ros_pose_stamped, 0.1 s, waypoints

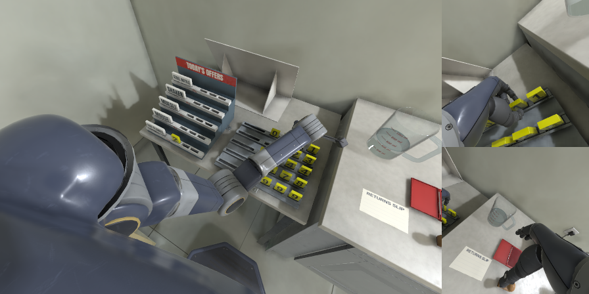R 516 -339 1119, 0 0 -100, 100 0 0, 96, tips 15 -12 123, 21 106 124, 4 106 125, -13 107 122, -28 104 102. L 642 -1 853, 3 0 -100, -100 -8 -3, 10, tips 15 -29 124, 15 -65 125, 6 -44 74, -10 -40 66, -21 -39 59. Base. Head 32 56. Camera 95 36 1470, 48 30 -83, 53 -85 0
right_pose: {position: {x: 0.5164, y: -0.3390, z: 1.1190}, orientation: {x: -0.707, y: -0.707, z: 0.000, w: 0.002}}
right_gripper: {position: 0.0960}
right_thumb: {thumb_x: 0.0149, thumb_y: -0.0120, thumb_z: 0.1231}
right_index: {index_x: 0.0211, index_y: 0.1056, index_z: 0.1242}
right_middle: {middle_x: 0.0039, middle_y: 0.1063, middle_z: 0.1253}
right_ring: {ring_x: -0.0125, ring_y: 0.1067, ring_z: 0.1216}
right_little: {little_x: -0.0281, little_y: 0.1044, little_z: 0.1022}
left_pose: {position: {x: 0.6422, y: -0.0014, z: 0.8531}, orientation: {x: -0.734, y: 0.679, z: -0.012, w: 0.010}}
left_gripper: {position: 0.0104}
left_thumb: {thumb_x: 0.0152, thumb_y: -0.0291, thumb_z: 0.1241}
left_index: {index_x: 0.0149, index_y: -0.0651, index_z: 0.1254}
left_middle: {middle_x: 0.0063, middle_y: -0.0438, middle_z: 0.0739}
left_ring: {ring_x: -0.0100, ring_y: -0.0400, ring_z: 0.0657}
left_little: {little_x: -0.0211, little_y: -0.0395, little_z: 0.0591}
base: {forward: 0.0000, left: 0.0000, turn_left: 0.000}
head: {pan: 0.561, tilt: 0.970}

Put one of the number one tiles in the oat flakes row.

right_pose: {position: {x: 0.5163, y: -0.3388, z: 1.1191}, orientation: {x: -0.707, y: -0.707, z: 0.000, w: 0.001}}
left_pose: {position: {x: 0.6427, y: -0.0022, z: 0.8535}, orientation: {x: -0.734, y: 0.679, z: -0.012, w: 0.010}}
left_gripper: {position: 0.0040}
left_thumb: {thumb_x: 0.0152, thumb_y: -0.0331, thumb_z: 0.1241}
left_index: {index_x: 0.0159, index_y: -0.0601, index_z: 0.1254}
left_middle: {middle_x: 0.0061, middle_y: -0.0439, middle_z: 0.0741}
left_ring: {ring_x: -0.0100, ring_y: -0.0399, ring_z: 0.0657}
left_little: {little_x: -0.0209, little_y: -0.0397, little_z: 0.0586}
base: {forward: 0.0003, left: 0.0002, turn_left: -0.001}
head: {pan: 0.559, tilt: 0.970}
